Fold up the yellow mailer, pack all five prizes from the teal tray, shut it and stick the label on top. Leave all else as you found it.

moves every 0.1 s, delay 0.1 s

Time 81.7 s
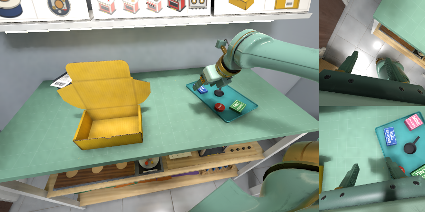C546 R541577359482587547593500536070e617538302 L366577250489598518587500549070e373537169 E470546

hold
hold
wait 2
R507502518498501499493
R514505537496502498500
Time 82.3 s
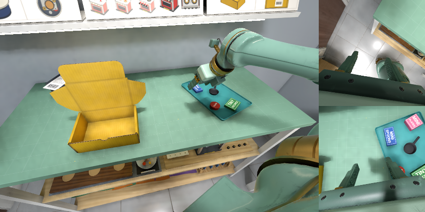C546 R538577360481587546593500538070e615538305 L365577247489598518586500550070e375537166 E468546

R517507547495502498500
R518508548495502498500
R518509547495502497500
R517513544496502497500
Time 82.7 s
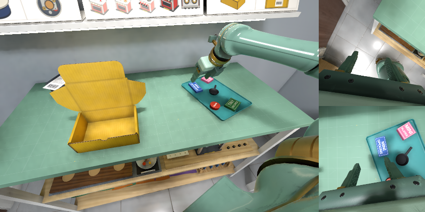C546 R546581380485591539594501535063e609534312 L365577247489598518586500550070e375537166 E468546

R513520533497502498500
R508524519
R504516508
hold
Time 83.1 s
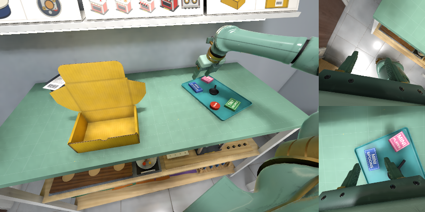C546 R551588391488593535594500533063e605534317 L365577247489598518586500550070e375537166 E468546

R500500500
R500500500500500500500
hold
R500501500
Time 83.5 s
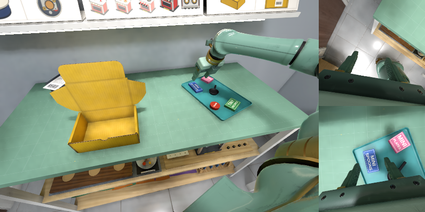C546 R551590392488593535594500533063e605534317 L365577247489598518586500550070e375537166 E468546

R498511500
R497522501500499500500
R497527501500498500500
R498526500e496501504
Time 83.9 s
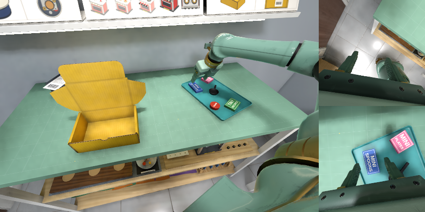C546 R550595393488593535594500534063e604535318 L365577247489598518586500550070e375537166 E468546

R499521499
R500515500
R501509499
hold
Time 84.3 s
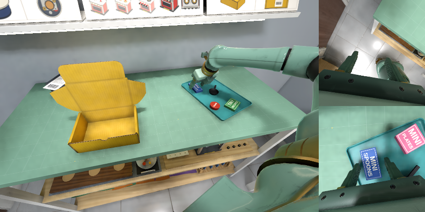C546 R549604393487593535594500535063e603536320 L365577247489598518586500550070e375537166 E468546

hold
R500499500
R500500500500500500460
R500500500500500500460
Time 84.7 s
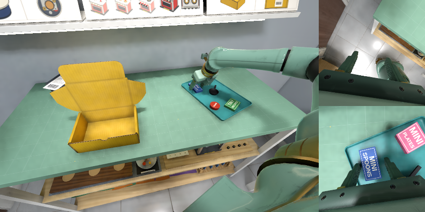C546 R550605393487593535594500535063e603536319 L365577247489598518586500550070e375537166 E468546

R500499500500500500460
R500499500500500500490
R500497499500500500490
R500485499500500500490
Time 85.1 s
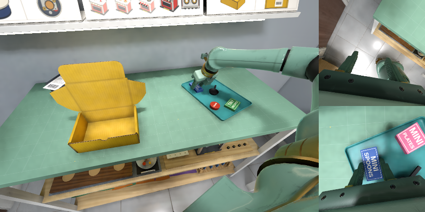C546 R550605393487593535594500535040e602536320 L365577247489598518586500550070e375537166 E468546

R500470500
R500457500
R498452497
R487461482500501500500
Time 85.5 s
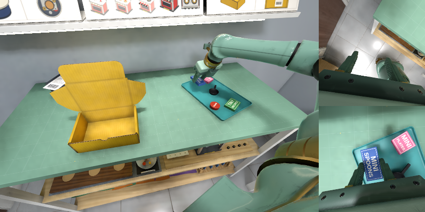C546 R550591393487593535594500535040e604534318 L365577247489598518586500550070e375537166 E468546

R476475466500502500500
R470486458
R468493454499502500500
R467496453499502500500e495492504 Le500500501
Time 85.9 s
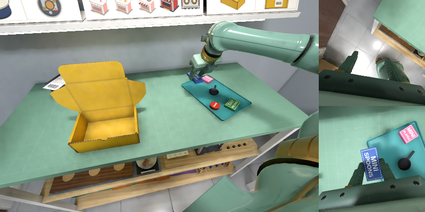C546 R539581379488592536595500533040e606532316 L365577247489598518586500550070e375537166 E468546

R467496453499502500500e491489507
R468496454499502500500e487489509
R468497453498502500500e482486512
R467497454499502500500
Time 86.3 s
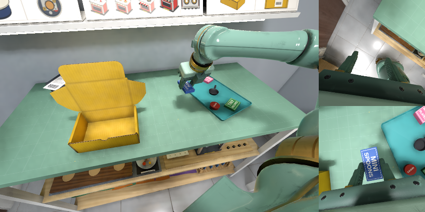C546 R525579360489592537596499529040e602529319 L365577247489598518586500550070e375537166 E468546

R466496454499502500500
R464496456499502501500
R461497459499502500500
R457498464499502500500
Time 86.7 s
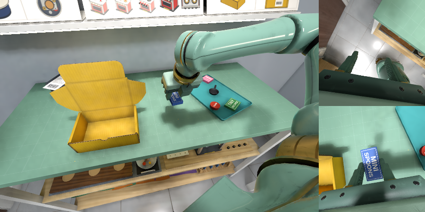C546 R510578342490592537597500526040e590520327 L365577247489598518586500550070e375537166 E468546

R453498469499502500500
R450498475499503501500
R448499480
R446499485500502501500
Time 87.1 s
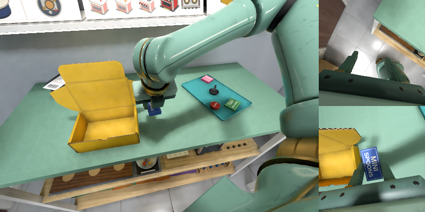C546 R489577330492593537598499522040e564509333 L365577247489598518586500551070e375537166 E468546

R445500488500502500500
R444500490500502501500
R444500491500502501500
R445500492500502501500
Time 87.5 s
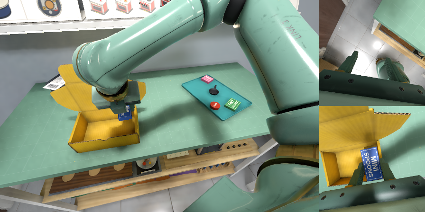C546 R463577325494593537598499518040e532505330 L365577247489598518586500551070e375537166 E468546

R444501493500502501500
R446506494500502501500
R451514497
R468531503
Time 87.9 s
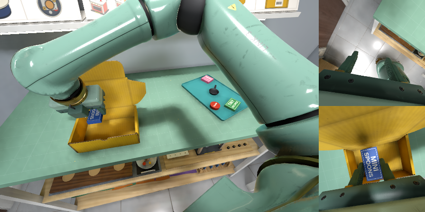C546 R443579323496593537599499515040e515507325 L365577247489598518586500551070e375537166 E468546

R486545508
R496548507
R500543503500500501500
R500533500
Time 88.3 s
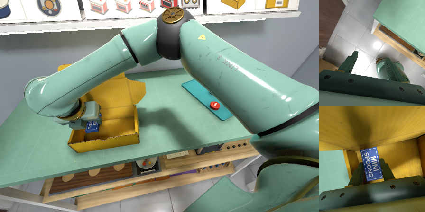C546 R437596326495593537599499515040e506519324 L365577247489598518586500550070e375537166 E468546

R500524499
R501513499
hold
hold
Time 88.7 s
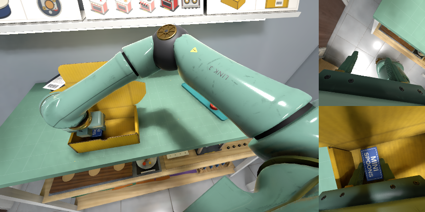C546 R437605326494593537599500515040e505526325 L365577247489598518586500550070e375537166 E468546

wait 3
R500500500
R499500500
hold
R500499499
hold
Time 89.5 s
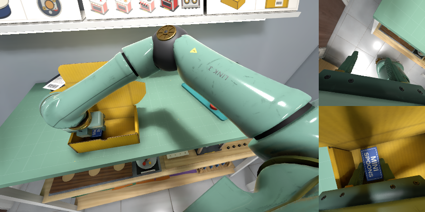C546 R436605326494593537599500515040e505526325 L365577247489598518586500550070e375537166 E468546

hold
R500500500500500500517
hold
hold
hold
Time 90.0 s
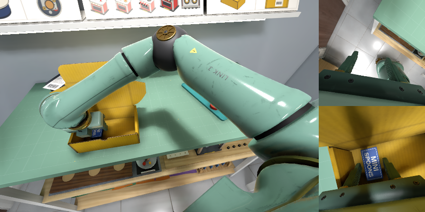C546 R436605326495593537599500515057e504527325 L365577247489598518586500550070e375537166 E468546

R501491500
R501477500
R500463499
R500452499
